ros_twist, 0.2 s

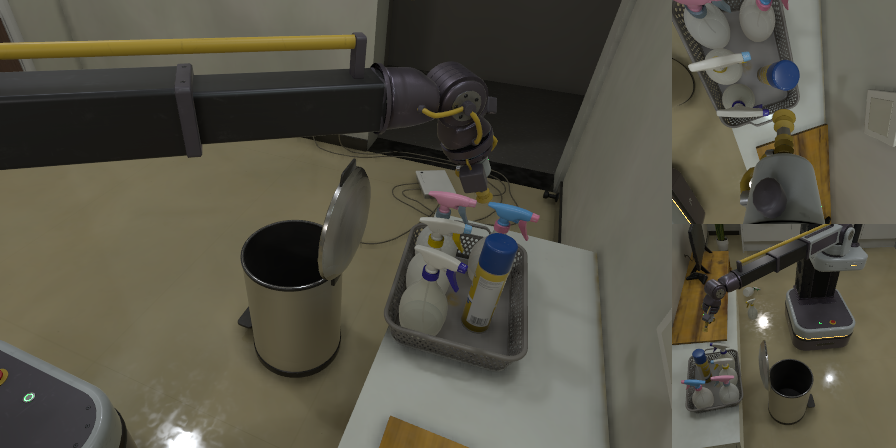R 623 -762 667, 28 -36 -89, 7 -92 39, 40. Camera 21 -761 1051, 72 30 -62, 39 -92 2

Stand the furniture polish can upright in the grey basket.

twist: {linear: {x: -0.024, y: 0.033, z: 0.036}, angular: {x: -0.26, y: -0.21, z: 0.00}}
gripper: {position: 0.040}
